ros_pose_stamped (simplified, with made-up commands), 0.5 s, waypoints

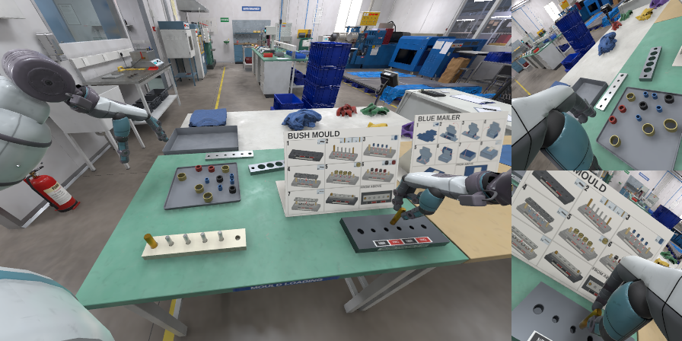R 686 -217 969, 0 0 -100, 86 51 0, 0, tips 22 44 153, 24 73 154, 9 56 79. L 497 568 1081, 0 0 -100, -100 0 0, 119, tips 21 14 152, 30 -130 154, 6 -130 154. Base. Head 26 39. Camera 222 37 1374, 70 33 -64, 43 -90 0
right_pose: {position: {x: 0.6863, y: -0.2169, z: 0.9693}, orientation: {x: 0.497, y: 0.868, z: 0.001, w: 0.001}}
right_gripper: {position: 0.0000}
right_thumb: {thumb_x: 0.0217, thumb_y: 0.0440, thumb_z: 0.1527}
right_index: {index_x: 0.0240, index_y: 0.0732, index_z: 0.1544}
right_middle: {middle_x: 0.0089, middle_y: 0.0556, middle_z: 0.0786}
left_pose: {position: {x: 0.4971, y: 0.5680, z: 1.0808}, orientation: {x: 0.707, y: -0.707, z: 0.001, w: 0.000}}
left_gripper: {position: 0.1190}
left_thumb: {thumb_x: 0.0214, thumb_y: 0.0136, thumb_z: 0.1519}
left_index: {index_x: 0.0299, index_y: -0.1296, index_z: 0.1536}
left_middle: {middle_x: 0.0058, middle_y: -0.1301, middle_z: 0.1545}
base: {forward: 0.0000, left: 0.0000, turn_left: 0.000}
head: {pan: 0.447, tilt: 0.689}

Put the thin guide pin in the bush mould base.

right_pose: {position: {x: 0.7401, y: -0.3137, z: 0.9592}, orientation: {x: 0.500, y: 0.866, z: 0.001, w: 0.005}}
right_gripper: {position: 0.0005}
right_thumb: {thumb_x: 0.0227, thumb_y: 0.0542, thumb_z: 0.1497}
right_index: {index_x: 0.0259, index_y: 0.0636, index_z: 0.1512}
right_middle: {middle_x: 0.0089, middle_y: 0.0556, middle_z: 0.0785}
left_pose: {position: {x: 0.4971, y: 0.5682, z: 1.0812}, orientation: {x: 0.707, y: -0.707, z: 0.000, w: 0.000}}
